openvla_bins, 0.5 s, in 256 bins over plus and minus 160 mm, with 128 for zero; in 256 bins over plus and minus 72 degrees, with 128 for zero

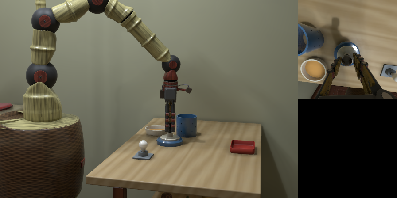R 95 121 1892, -1 99 17, -7 17 -98, 43. Camera 1404, 0 -99 -17

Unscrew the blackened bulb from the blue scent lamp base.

128 128 128 129 158 133 82
